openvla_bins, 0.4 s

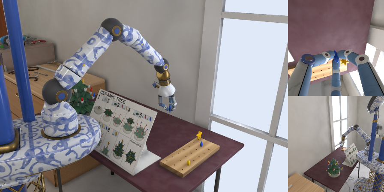R 139 63 1444, 21 85 49, 96 -27 6, 9, tips 0 -12 146, 11 6 146, -11 6 147. Base. Camera 1514, 1 -93 -37

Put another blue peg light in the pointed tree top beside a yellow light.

62 98 152 137 129 127 0 128 128 128 128 128 128 128 128 128 128 128 128
